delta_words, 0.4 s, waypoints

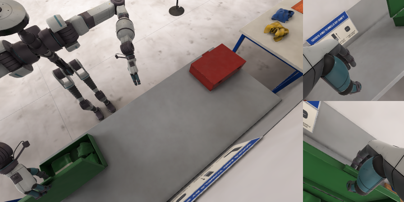R -591 792 -62, 11 98 -15, 57 -18 -80, 36, tips 21 30 153, 30 86 154, 6 86 155. L -194 964 638, 11 95 -28, -33 31 89, 48, tips 21 -24 154, 30 -92 155, 6 -93 155. Base. Camera 1988, -6 90 42, 100 7 0

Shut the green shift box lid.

R left 6 down 2 away 8 tipnear 2 tipright 1 open 1t500500500i500500500m500500499 L left 1 down 1 open 1t500500500i500500500m500500500 B500500500
